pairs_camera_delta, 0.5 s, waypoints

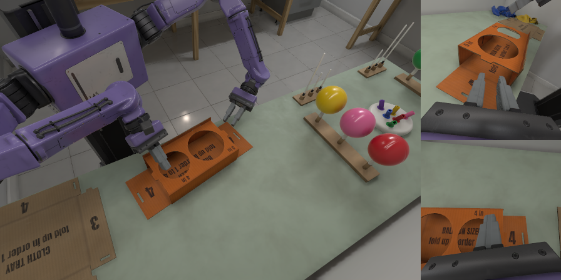R -131 71 640, 43 84 34, -67 55 -50, 0. L 73 -73 840, -52 84 -11, -84 -49 25, 25. Base. Camera 714, 3 -57 -82

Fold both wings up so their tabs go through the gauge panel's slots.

R: position x=-42 y=+55 z=-41 rotation rx=-1.6 ry=+5.2 rz=-0.8 | L: position x=+49 y=+15 z=-20 rotation rx=+8.7 ry=-10.2 rz=-19.7 grip=-25 | base forward=+0 left=+0 turn_left=+0.0
